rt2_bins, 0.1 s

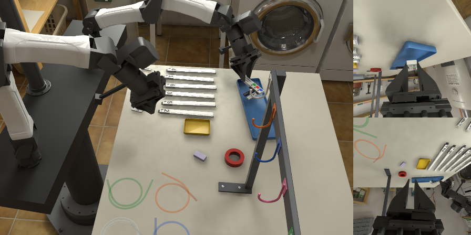R 410 -153 191, 53 17 -83, -16 98 10, 14. L 688 189 50, 50 -50 -71, 71 70 1, 23. Camera 605 -838 961, -11 65 -75, 99 17 0

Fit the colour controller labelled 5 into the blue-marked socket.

0 128 128 128 128 128 128 208 129 128 124 128 128 128 211
